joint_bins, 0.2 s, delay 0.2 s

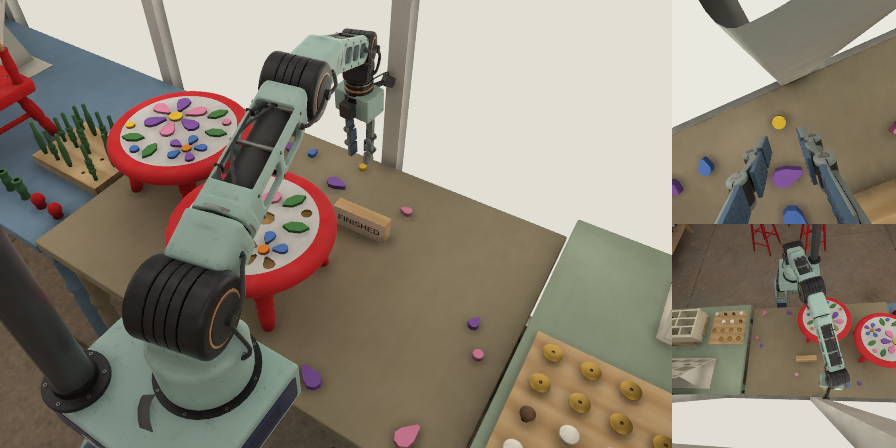R joints -12 71 3 43 -5 63 24, 714 158 72, 6 -1 -100, -15 -99 0, 36. Torso joints 323. Base. Camera -190 -356 917, 58 37 -73, 54 -84 -1

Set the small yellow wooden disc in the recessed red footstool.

128 133 128 122 128 130 127 66 128 128 128 128
